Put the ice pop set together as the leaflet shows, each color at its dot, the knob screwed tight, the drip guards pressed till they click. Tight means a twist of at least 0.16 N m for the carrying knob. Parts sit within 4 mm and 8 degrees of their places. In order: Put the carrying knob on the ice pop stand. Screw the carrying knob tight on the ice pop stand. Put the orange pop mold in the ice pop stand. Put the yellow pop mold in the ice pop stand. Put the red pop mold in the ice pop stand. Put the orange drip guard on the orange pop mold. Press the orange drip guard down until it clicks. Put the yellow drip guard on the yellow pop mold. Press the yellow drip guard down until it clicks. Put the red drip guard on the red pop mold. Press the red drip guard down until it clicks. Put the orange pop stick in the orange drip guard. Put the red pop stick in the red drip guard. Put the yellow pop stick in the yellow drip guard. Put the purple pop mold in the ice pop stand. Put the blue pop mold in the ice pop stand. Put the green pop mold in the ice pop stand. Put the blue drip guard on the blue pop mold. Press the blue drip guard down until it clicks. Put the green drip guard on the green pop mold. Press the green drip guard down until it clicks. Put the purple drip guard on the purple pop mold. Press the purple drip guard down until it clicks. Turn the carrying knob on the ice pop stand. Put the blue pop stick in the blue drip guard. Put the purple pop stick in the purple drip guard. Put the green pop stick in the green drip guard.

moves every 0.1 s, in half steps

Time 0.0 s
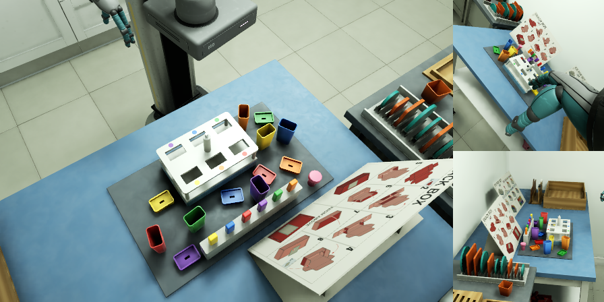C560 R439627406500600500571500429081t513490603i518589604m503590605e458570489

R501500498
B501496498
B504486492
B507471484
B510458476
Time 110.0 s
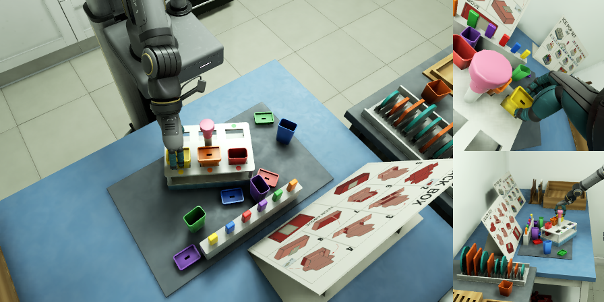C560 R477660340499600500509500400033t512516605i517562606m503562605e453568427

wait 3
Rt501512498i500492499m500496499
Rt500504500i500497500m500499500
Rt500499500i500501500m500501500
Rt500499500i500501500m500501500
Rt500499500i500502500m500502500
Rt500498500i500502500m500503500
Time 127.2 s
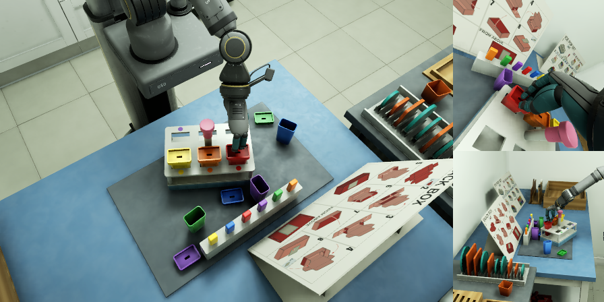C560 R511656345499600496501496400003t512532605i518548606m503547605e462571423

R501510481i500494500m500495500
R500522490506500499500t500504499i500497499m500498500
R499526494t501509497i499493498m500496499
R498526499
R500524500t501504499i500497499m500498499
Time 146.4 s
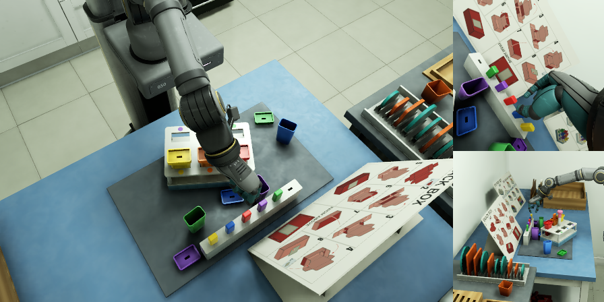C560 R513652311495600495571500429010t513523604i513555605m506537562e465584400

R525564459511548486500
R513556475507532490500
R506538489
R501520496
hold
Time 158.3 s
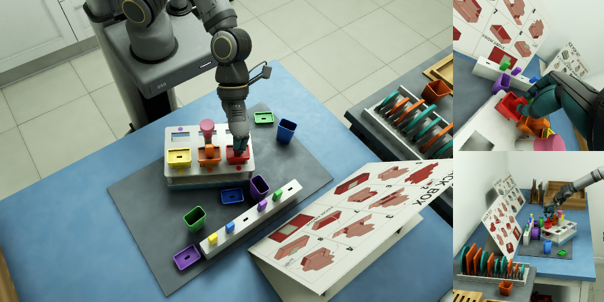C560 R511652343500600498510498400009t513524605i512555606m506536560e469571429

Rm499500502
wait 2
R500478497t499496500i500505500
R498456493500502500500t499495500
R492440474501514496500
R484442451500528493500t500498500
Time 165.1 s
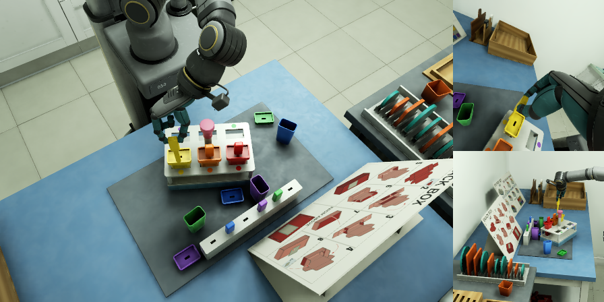C560 R477634335502595470400500491008t513524604i513552606m506538553e481577428

R497506538
R497510528
R498514516
R498514506
R499514502
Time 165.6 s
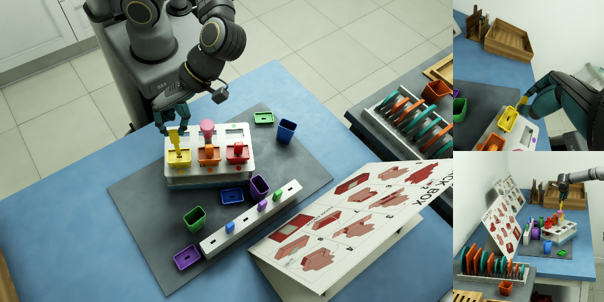C560 R476636340501596471400499492008t513524604i513552606m506538553e479575431

R498514499
R498514499
R498512499
hold
hold
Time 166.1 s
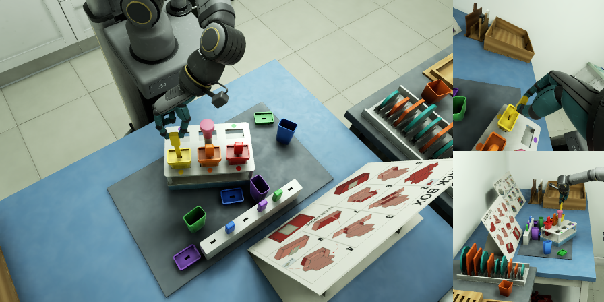C560 R476638340501596471400499492008t513524604i513552606m506538553e480576431

hold
hold
R501510498
R501522498499502502500
R503536500499504502500
R503546500498504503500
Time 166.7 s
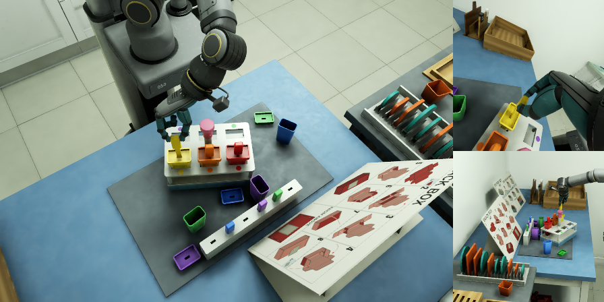C560 R476642340500595470400498494008t513524604i513552606m506538553e481577431

R502552501499504502500
R500552500
R500544500
R498534499
R498524499
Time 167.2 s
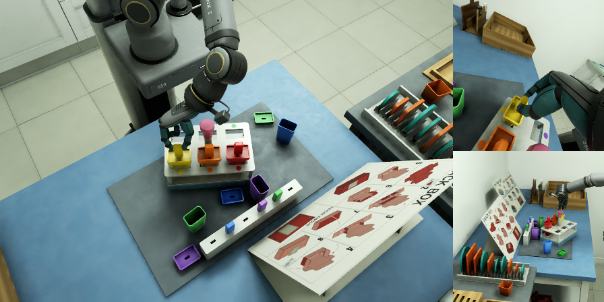C560 R477651340499595470400497495008t513524604i513552606m506538553e486580429

R498516499t501508498i501492497
Rt500503499i500497499
Rt500499500i500501500
Rt500499500i500501500
Rt500498500i500502500
Rt500498500i500502500
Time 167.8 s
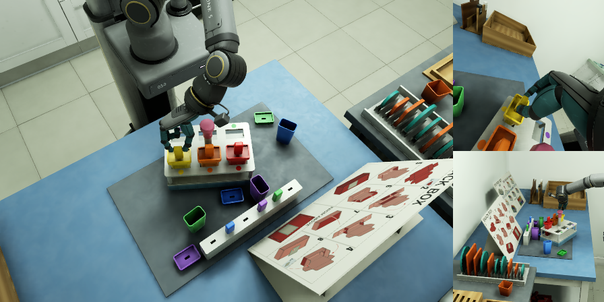C560 R477653340499595470400497495011t513522604i513554606m506538553e486580429

Rt500496500i500504500
Rt500497500i500505500m500500502
Rt500499500m500500505
Rm500498506
Rm499499506
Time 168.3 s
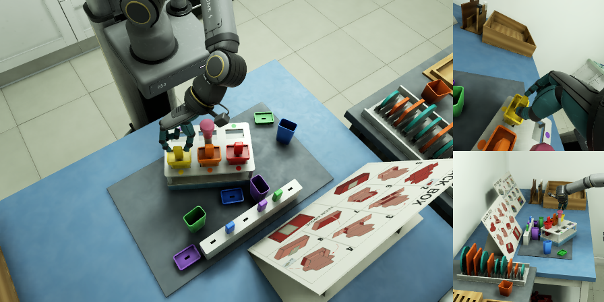C560 R477653340499595470400497495016t512519604i513559606m506537557e486580429

Rm499500505
Ri500499500
Rm500500502
Rm500500501
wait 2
R500488500
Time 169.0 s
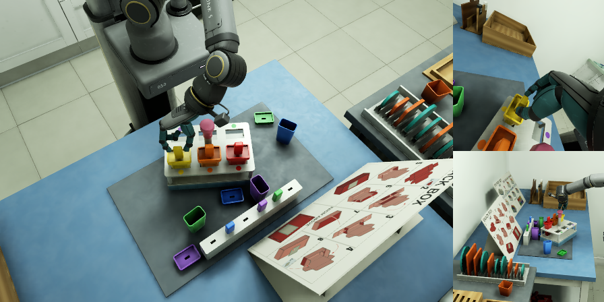C560 R477653340499595470400497495015t512520604i513559606m505536562e486580429

R500474500
R498464499
R498464499
R498474499
hold
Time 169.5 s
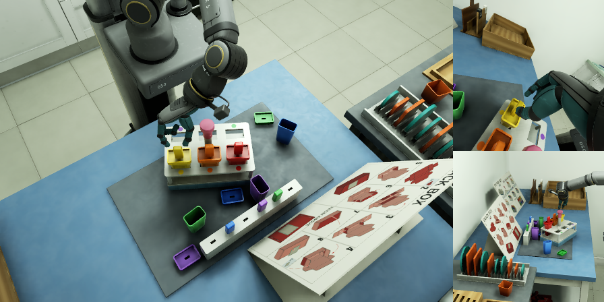C560 R477647340499595470400498495015t512520604i513559606m505536562e484579430

hold
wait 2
Rt500499501i500502500m500500501
Rt500493502i500509501m500501510
Rt500482502i500520501m499511529
Rt500475499i503525499m498535540
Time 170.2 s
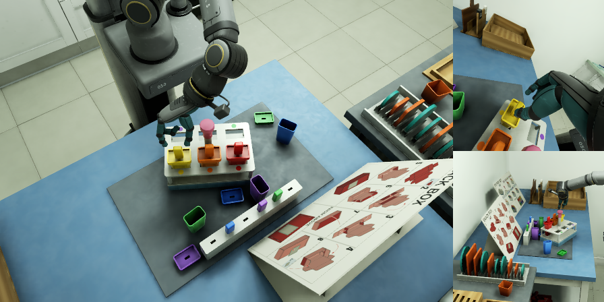C560 R477647340499595470400497495027t512513606i513568607m505537573e484579430

Rt501477497i503521497m498546533
Ri505512497m500540516
Rt500492498m500526502
Rm500513499
hold
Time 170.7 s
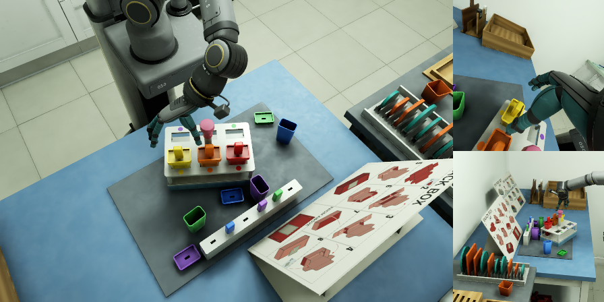C560 R477647340499595470400497495081t513490603i518589604m503587605e484579430

hold
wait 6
R498496499t500502501i500499501m500498501
R502484497t500511501i500490501m500493500
R508470496502498501500t500516501i500484501m500487500
R523464492504494501500t500512501m500488500
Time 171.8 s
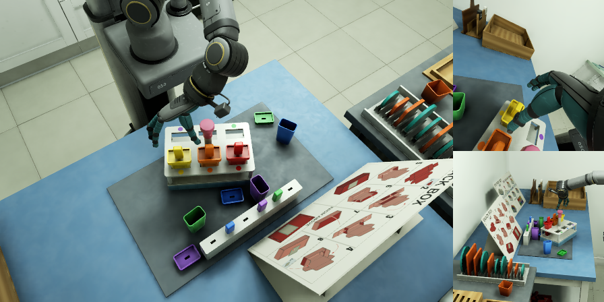C560 R477645340499595470400497495073t512496604i518580606m503583605e484578430

R542468487507490500500t501508500i500489500m500488500
R565486479510484500500t501503499i500489500m500488500
R585506473514478501500t500501498i500495500m500488500
R597526470516472502500t500506499i500495500m500495500
R603538469519470501500i500499500
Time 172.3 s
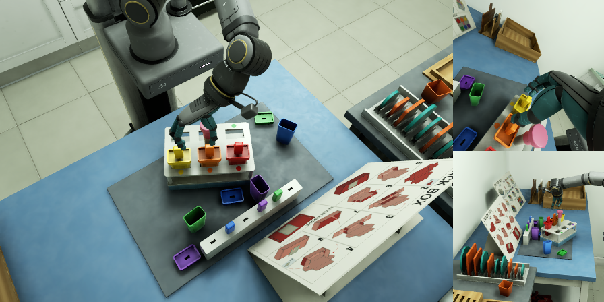C560 R490642336501597477401497483048t513506605i518567605m503566605e488582426

R605546469519468501500t500504500i500495500m500499500
R607548467519468501500i500499500m500498500
R607550467518468503500t500501500m501500500
R604550467518468503500t500505500i500498500m500499500
R596556471516470505500t500502500i499500500m500499500
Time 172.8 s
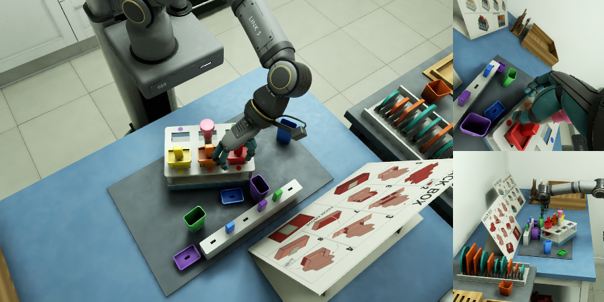C560 R512652330502599490407498462041t513511604i518564605m504566605e496595415

R583562475516472505500t500502500i500499500
R564564480514476505500t500506500i500497500m500497500
R544564485510482503500t500502500i500501500m500499500
R527554490507488500500
R514544495m500501500
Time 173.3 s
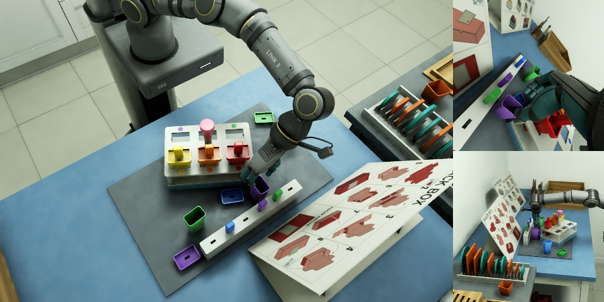C560 R524663327500600499414499449035t513516605i518562605m503563605e499610406

R505528496
hold
hold
hold
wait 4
R497498500
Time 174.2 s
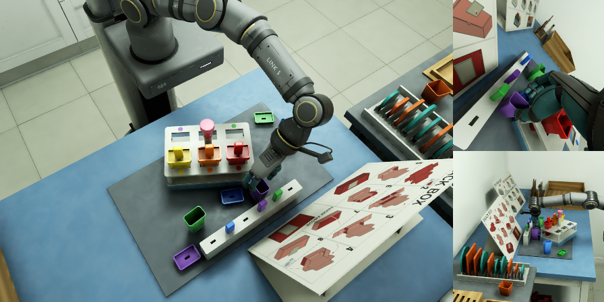C560 R525668327500600500415500447037t513515605i518564605m503564605e499612405

hold
hold
hold
R500508500
R500518500
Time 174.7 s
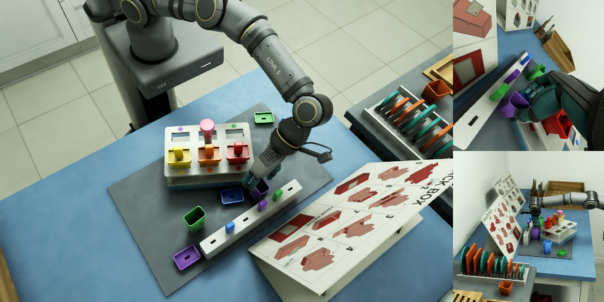C560 R525668327500600500415500447037t513515605i518564605m503564605e499612405

R500526500
R498526499
R497520500
R497514500
hold
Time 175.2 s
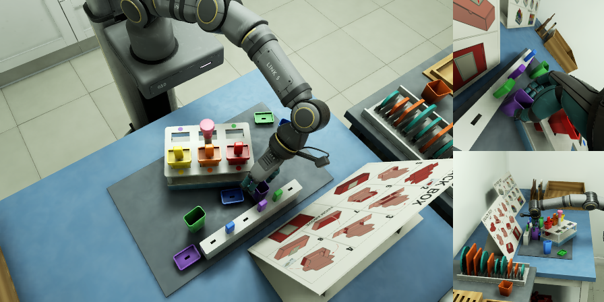C560 R525673327500600500415500447037t513515605i518564605m503564605e499613405

hold
hold
Rt500503500i500497500m500497500
R498500499t500505500i500495500m500495500
Rt500505500i500495500m500495500
Rt500505500i500495500m500495500
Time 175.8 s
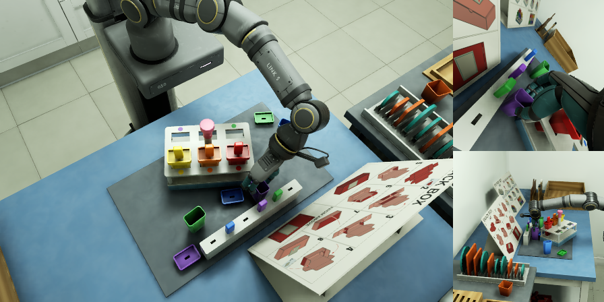C560 R525673327500600500415500447029t513518605i518560605m503560605e500614405

Rt500504500i500495500m500495500
Rt500499500i500499500m500497500
Rt500504499i500497499m500499499
R500500500t500510498i500495499m500499499
Rt501514497i500493498m500498499
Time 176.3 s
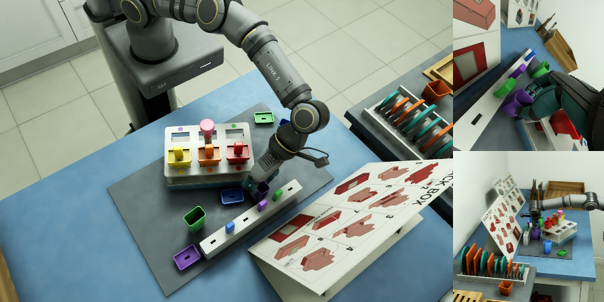C560 R525673327500600500415500447026t513520604i518558605m503558605e500614405

Rm500497499
Rt501513497i500492498m500495499
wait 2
R498474499
R498444499500498500500
R497404500500490500500
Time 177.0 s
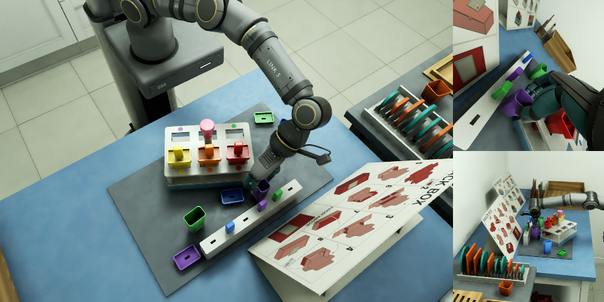C560 R525668327500600500415500447025t513520604i518557605m503558605e499613405

R493376502500482500500
R480358513500474500500
R463354523500466500500
R442358534500462500500
R425368547500460500500
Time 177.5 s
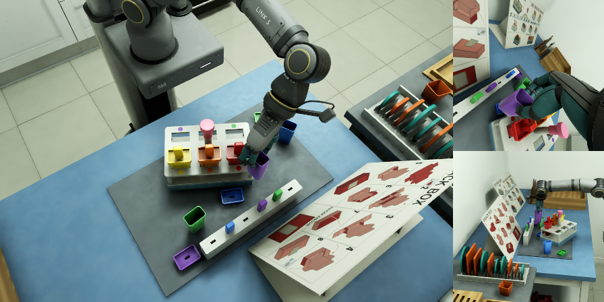C560 R519641330500600500428500431025t513520604i518557605m503558605e494594414

R411378556500460500500
R401388563502458501500
R397396565502458501500
R394400566502458501500
R396402567502460501500
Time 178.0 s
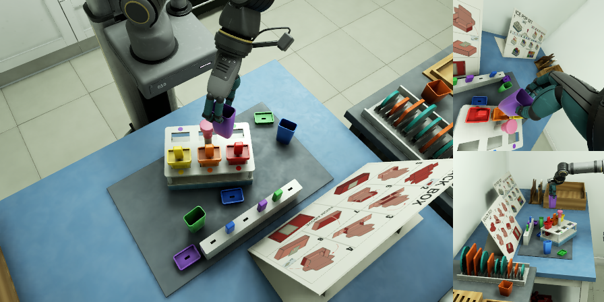C560 R500618343500600500451500413025t513520604i518557605m503558605e470571431

R395404564502460501500
R399418562502462501500
R404440559500466500500
R415484551500470500500
R428532544500470500500
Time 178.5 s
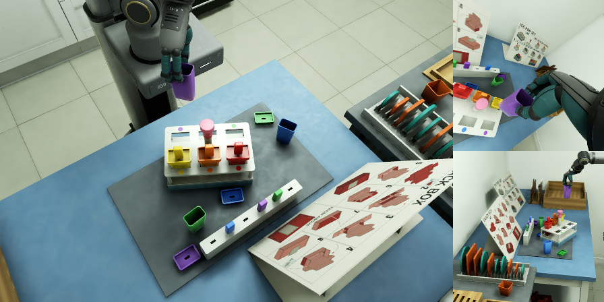C560 R481607355500600500474500403025t513520604i518557605m503558605e434568438

R450584530502468501500e397532518
R469622519502464501500e420530513
R484644511502462501500e445524504
R494652505500462500500e467516501
R498642503500468500500e490506497
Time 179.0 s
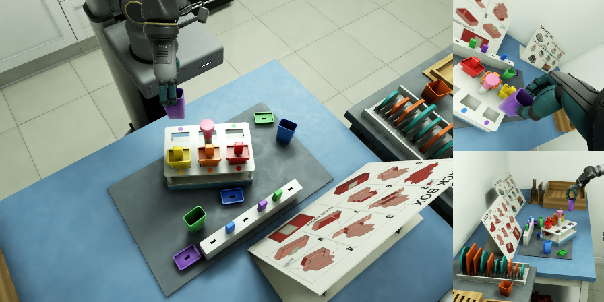C560 R475632359500600500499500400025t513520604i518557605m503558605e418574440

R500628503501476498500e509496494
R500600503501484498500
R500576500
R500544500
Rt502513497i499492498
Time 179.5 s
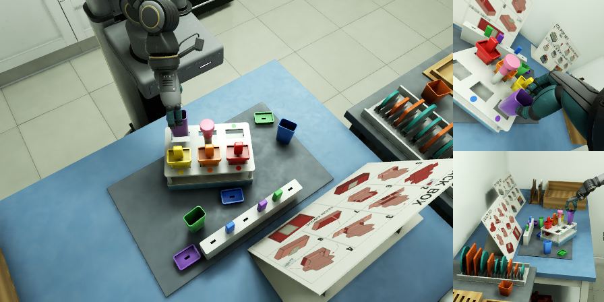C560 R475649359500600500508500400025t513520604i518557605m503558605e422572439

hold
hold
hold
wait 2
R501502498
R502502497
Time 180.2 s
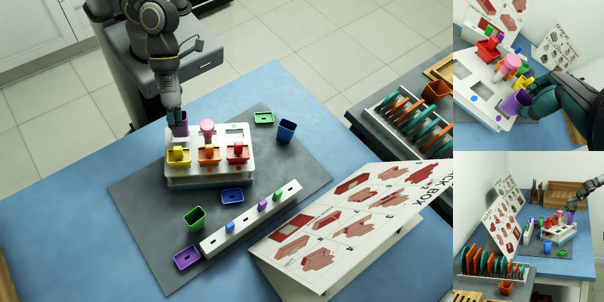C560 R475649359500600500508500400025t514520605i517558605m503558605e422572439

hold
hold
hold
R497502498
R494508498
R494514498
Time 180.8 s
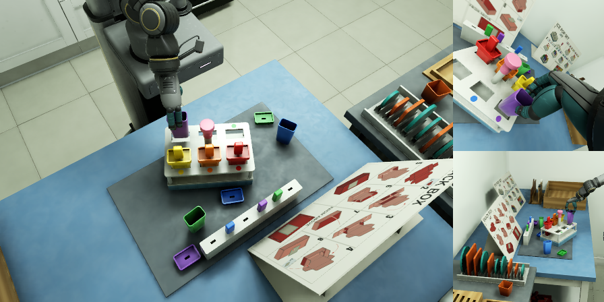C560 R475650359500600500508500400025t514520605i517558605m503558605e423572439

R497522498
R501532498500498503500
R501544498
R503550500500498503500
R501552498
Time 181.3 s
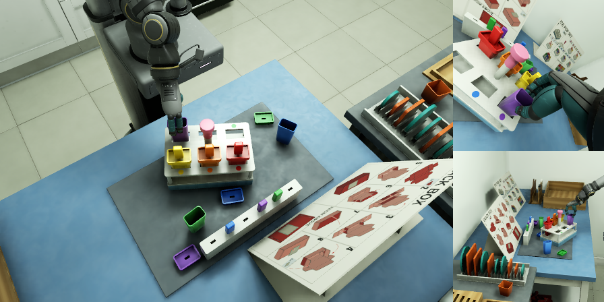C560 R475657359499600500509500400025t514520605i517558605m503558605e429570438

R501544498t500513497
R501534498
R501524498
R500514500499500502500t500509498i500494499m500496499
R500508500t500503500i500498500m500499500
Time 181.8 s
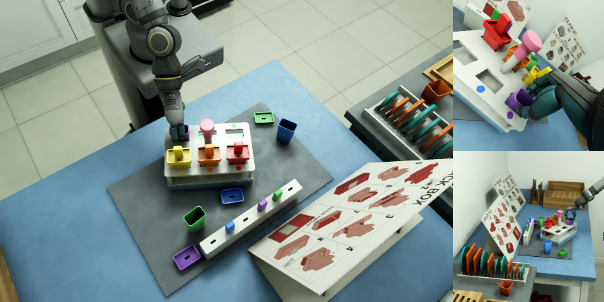C560 R475664359498600500509500400025t513520605i517558605m503558605e438568436

Rt500499500i500501500m500501500
Rt500499500i500501500m500501500
R500500497t500498500i500502500m500502500
Rt500498500i500503500m500503500
Rt501496500i500504500m500504500
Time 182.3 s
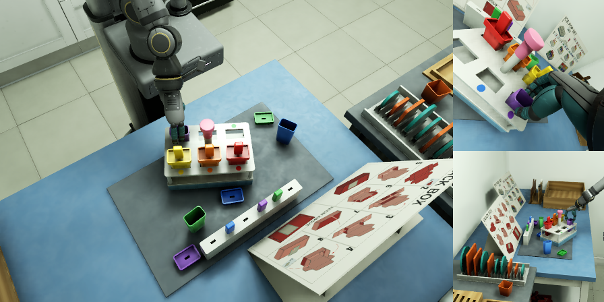C560 R475664359498600499509500400030t513518605i517560606m503560606e439568436

Rt500497500
Rt500498500
hold
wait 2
R501474498e459508502
R503446500e425516507
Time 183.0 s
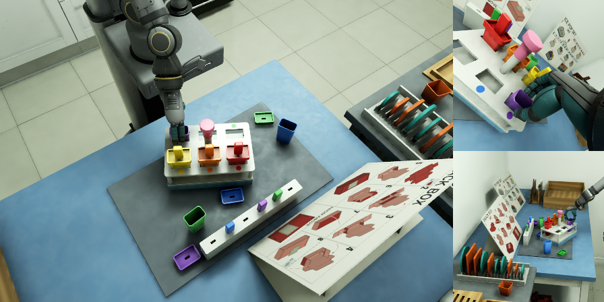C560 R475662358498600499509499400036t513515605i517563606m503563606e438568436

R512406501e401526509
R526380505t500498500i500502500m500502500e411528509
R557374510t500493500i500507500m500507500e451518499
R588384515502494501500t500491500i500510500m500510500e497502488
R617418520501476506500e535488476
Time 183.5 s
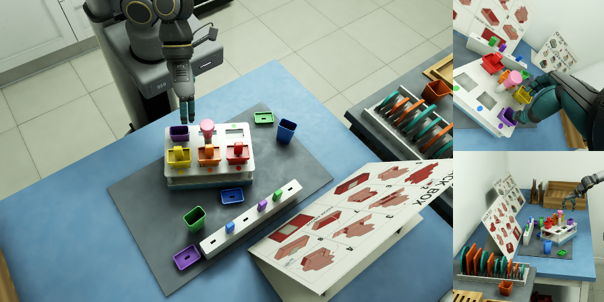C560 R485640360498600499510500401049t513509605i518571606m503571606e424572437

R635454523500456510500e561482471
R644488524496440515500e579480474
R645510525494430515500
R643526526494426515500
R640536526492424514500
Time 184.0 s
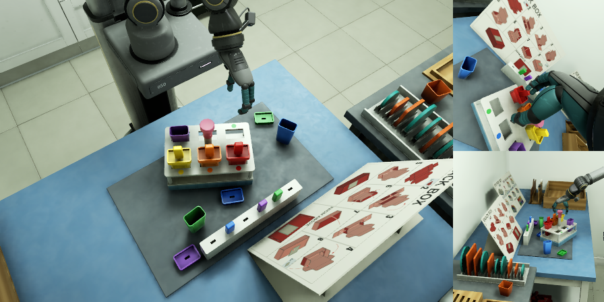C560 R513639365488599494551501414055t513506605i518573606m503573606e440568433

R637544527489424514500
R634550524486426512500
R627564520484430508500
R616582514485438506500
R593600509490458503500
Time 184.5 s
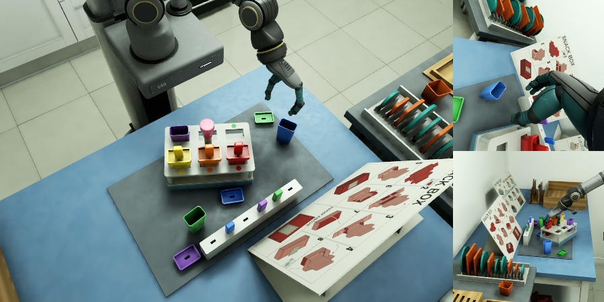C560 R539651370486597479585501448055t513506605i518573606m503573606e468569439

R568608506494476501500
R540598503
R519578501
R506550499
hold
